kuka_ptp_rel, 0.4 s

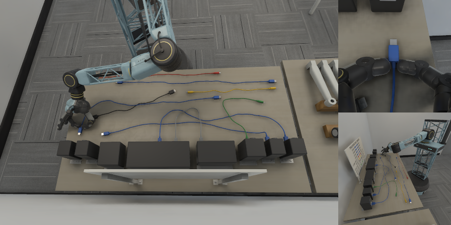R joints 14 104 -73 106 152 73 -7, 427 -683 9, 47 -48 -74, -64 -76 9, 9, tips 0 -19 158, 30 102 173, 0 14 161, -30 103 173. Torso joints 569. Base. Camera 992 -383 976, -36 14 -92, 53 85 -7

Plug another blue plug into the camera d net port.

PTP_REL {A1 -0.01, A2 -0.21, A3 -0.11, A4 0.19, A5 -0.21, A6 0.13, A7 -0.01}
GRIP(0.0)
SET_thumb({thumb_x 0.0, thumb_y -8.0, thumb_z 5.3})
SET_index({index_x 0.0, index_y -4.9, index_z 1.7})
SET_middle({middle_x 0.0, middle_y 10.9, middle_z 8.7})
SET_ring({ring_x 0.0, ring_y -5.4, ring_z 2.3})
